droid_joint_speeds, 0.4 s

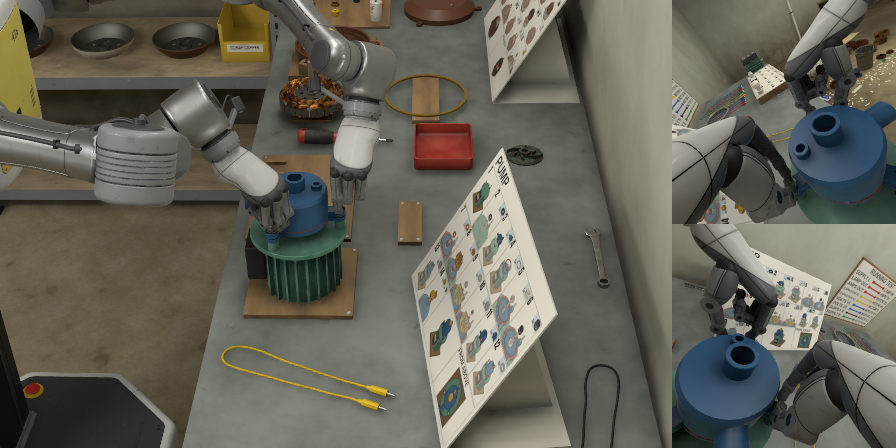R joints 89 49 -100 135 50 -92 147, 558 -109 172, 6 10 -99, 82 -57 0, 3, tips 16 37 133, 18 65 134, 7 47 72, -11 45 63. L joints 88 30 -81 73 123 -57 -42, 668 -49 171, -12 3 -99, 7 100 2, 4, tips 16 -36 133, 17 -65 135, 7 -47 72, -11 -45 63. Torso joints 723. Base. Camera 798 -1569 1246, -7 80 -59, 100 6 -4

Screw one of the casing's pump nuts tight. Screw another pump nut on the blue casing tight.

[-0.06, 0.38, -0.15, 0.01, -0.55, 0.96, -1.17, 1.00, 0.002, 0.035, -0.009, 0.000, -0.025, -0.008, 0.000, -0.001, 0.007, 0.000, -0.004, 0.007, 0.61, 0.18, -1.16, 0.79, -0.82, 1.44, 2.25, 0.98, -0.001, 0.006, 0.006, -0.001, -0.008, 0.001, -0.002, 0.002, 0.022, 0.000, 0.003, 0.020, 0.001, 0.000, 0.000, 0.000]
